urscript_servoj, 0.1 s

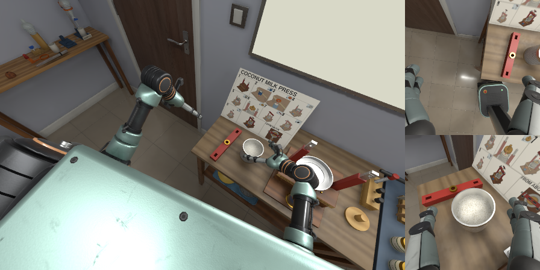R joints -2 -1 94 47 -60 26, 527 -85 122, 52 64 -57, 78 -63 0, 126, tips 0 -75 146, 12 74 147, -12 74 147. L joints 10 24 120 28 -104 97, 502 300 263, 37 -7 -93, -12 -99 2, 126, tips 0 95 132, 12 -94 134, -12 -94 134. Torso joints 831. Base. Camera 116 29 798, 48 21 -85, 41 -91 0
servoj([-0.0387, -0.0088, 1.6348, 0.8178, -1.0442, 0.4527]) # right
rq_move(0) # right
set_thumb([0.000, -0.075, 0.146]) # right
set_index([0.012, 0.074, 0.147]) # right
set_middle([-0.012, 0.074, 0.147]) # right
servoj([0.1663, 0.4159, 2.0879, 0.4873, -1.8192, 1.6887]) # left
rq_move(0) # left
set_thumb([0.000, 0.095, 0.132]) # left
set_index([0.012, -0.094, 0.134]) # left
set_middle([-0.012, -0.094, 0.134]) # left
set_torso([0.831])
set_base([0.000, 0.000, 0.0000])

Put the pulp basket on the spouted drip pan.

servoj([-0.0376, -0.0125, 1.6225, 0.8214, -1.0345, 0.4419]) # right
servoj([0.1656, 0.4159, 2.0894, 0.4875, -1.8196, 1.6894]) # left
set_thumb([0.000, 0.096, 0.132]) # left
set_index([0.012, -0.094, 0.133]) # left
set_middle([-0.012, -0.094, 0.133]) # left
set_base([0.000, 0.000, 0.0002])
